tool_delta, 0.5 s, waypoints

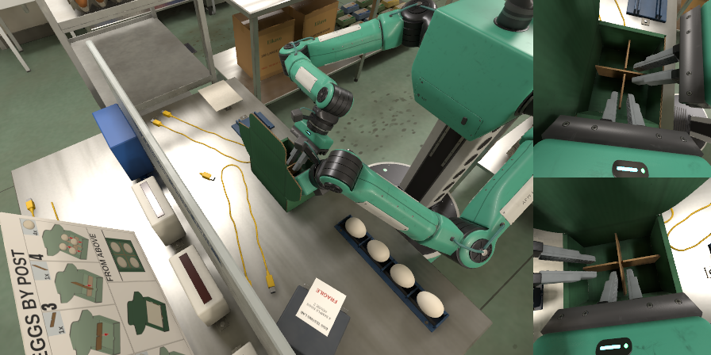R 66 674 540, -47 82 -33, -57 0 82, 17. L 76 669 476, -33 82 47, 82 0 57, 17. Base. Camera 726, -2 81 59, 100 2 0

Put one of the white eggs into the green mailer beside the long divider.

R513555436500499500500 L501513440514497477538 B500501500
